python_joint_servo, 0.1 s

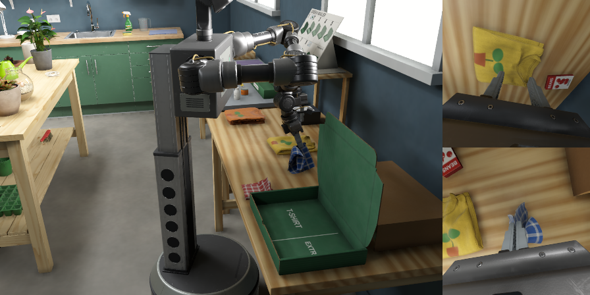R joints 95 -4 -114 113 -70 -25 6, 450 7 934, 35 9 -93, 33 -94 4, 3. L joints 101 45 -119 129 -61 -12 99, 422 265 951, 10 -11 -99, 94 34 5, 50. Torso joints 797. Base. Camera 459 -1657 1658, -19 89 -41, 98 20 -2
right.servo_j([1.662, -0.071, -1.993, 1.965, -1.215, -0.441, 0.104])
right.gripper.move(0.003)
left.servo_j([1.756, 0.786, -2.073, 2.253, -1.072, -0.204, 1.735])
left.gripper.move(0.050)
torso.move(0.797)
base.move(0.000, 0.000, 0.000)

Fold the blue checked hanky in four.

right.servo_j([1.688, -0.012, -1.990, 2.045, -1.204, -0.531, 0.116])
right.gripper.move(0.000)
left.servo_j([1.756, 0.786, -2.073, 2.254, -1.072, -0.204, 1.736])
